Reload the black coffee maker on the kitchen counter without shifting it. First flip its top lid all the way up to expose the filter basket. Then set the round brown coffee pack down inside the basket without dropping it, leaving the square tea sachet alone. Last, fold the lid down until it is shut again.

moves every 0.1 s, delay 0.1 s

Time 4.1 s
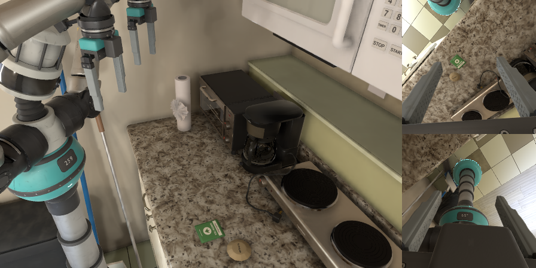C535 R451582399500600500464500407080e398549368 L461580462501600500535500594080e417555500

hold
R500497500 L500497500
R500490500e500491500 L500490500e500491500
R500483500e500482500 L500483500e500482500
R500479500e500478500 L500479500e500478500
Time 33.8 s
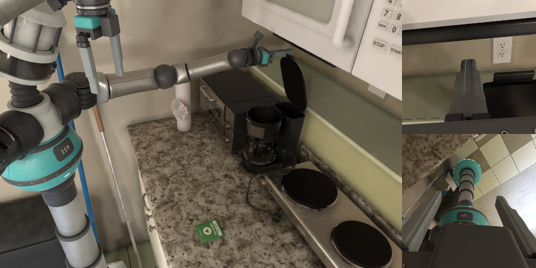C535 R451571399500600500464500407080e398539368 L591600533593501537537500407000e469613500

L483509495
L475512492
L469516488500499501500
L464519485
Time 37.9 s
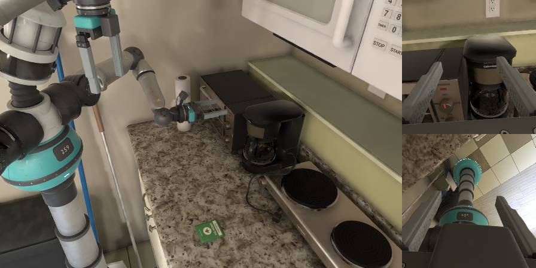C535 R451571399500600500464500407080e398539368 L524646507593502537537500407080e436607530

hold
hold
hold
hold
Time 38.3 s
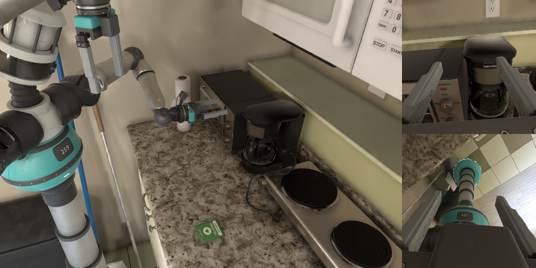C535 R451571399500600500464500407080e398539368 L524646507593502537537500407080e436607530

hold
hold
hold
hold
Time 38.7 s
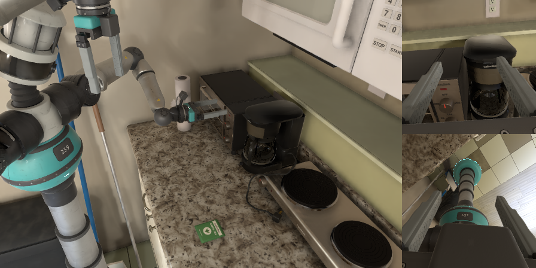C535 R451571399500600500464500407080e398539368 L524646507593502537537500407080e436607530

done
